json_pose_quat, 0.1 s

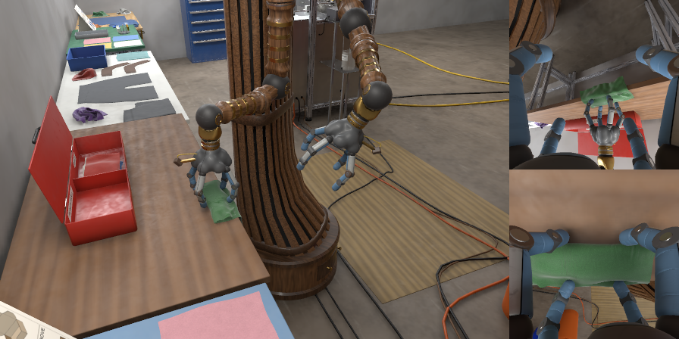R 3 -628 870, -3 -3 -100, -5 100 -3, 105, tips 0 -62 179, 62 0 179, -1 63 179, -63 1 179. L 331 -480 983, -50 -14 -86, 78 -51 -37, 160, tips 0 89 179, 90 0 179, 0 -90 179, -90 0 179. Base. Camera 654 -1505 1599, -42 75 -51, 88 47 -3
{"right": {"position": [0.003, -0.628, 0.870], "rotation": [0.014, 0.023, -0.999, 0.017], "gripper": 0.105, "thumb": [0.000, -0.062, 0.179], "index": [0.062, 0.000, 0.179], "middle": [-0.001, 0.063, 0.179], "ring": [-0.063, 0.001, 0.179]}, "left": {"position": [0.331, -0.480, 0.983], "rotation": [0.067, -0.829, -0.491, 0.259], "gripper": 0.160, "thumb": [0.000, 0.089, 0.179], "index": [0.090, 0.000, 0.179], "middle": [0.000, -0.090, 0.179], "ring": [-0.090, 0.000, 0.179]}, "base": [0.000, 0.000, 0.000]}

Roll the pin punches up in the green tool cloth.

{"right": {"position": [0.003, -0.625, 0.866], "rotation": [0.018, 0.023, -0.999, 0.019], "gripper": 0.113, "middle": [-0.001, 0.070, 0.181], "ring": [-0.069, 0.002, 0.181]}, "left": {"gripper": 0.159, "thumb": [0.000, 0.090, 0.179], "index": [0.090, 0.000, 0.178], "middle": [0.000, -0.089, 0.178], "ring": [-0.090, 0.000, 0.178]}}
